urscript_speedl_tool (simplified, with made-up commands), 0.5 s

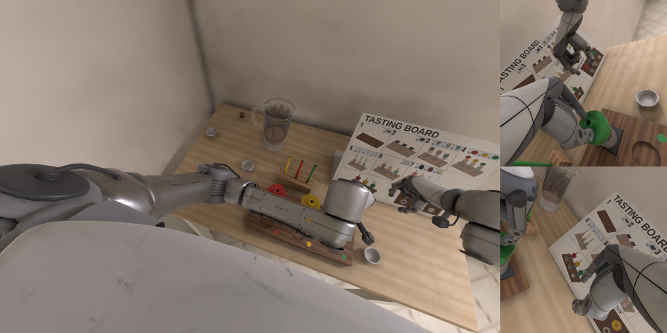R 466 594 235, 0 100 0, -16 0 99, 21, tips 14 25 134, 17 76 136, 7 47 80, -11 43 71. L 300 591 199, 0 100 0, -86 0 -50, 10, tips 15 -32 134, 17 -68 135, 7 -48 68, -11 -47 60. Base. Head 21 58. Camera 727, 0 85 52, 100 0 0

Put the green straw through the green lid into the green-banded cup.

right: speedl(in_tool([0.000, 0.000, 0.000, 0.00, 0.00, 0.00]), a=5)
right: rq_move(204)
right: set_thumb([0.000, 0.000, 0.000])
right: set_index([0.000, 0.000, 0.000])
right: set_middle([0.000, 0.000, 0.000])
right: set_ring([0.000, 0.000, 0.000])
left: speedl(in_tool([-0.068, -0.002, -0.101, -0.01, 0.00, -0.01]), a=5)
left: rq_move(206)
left: set_thumb([-0.002, 0.010, 0.000])
left: set_index([-0.002, -0.014, 0.000])
left: set_middle([0.000, 0.002, 0.020])
left: set_ring([0.000, 0.006, 0.020])
set_base([0.000, 0.000, 0.000])
set_head([0.00, 0.00])
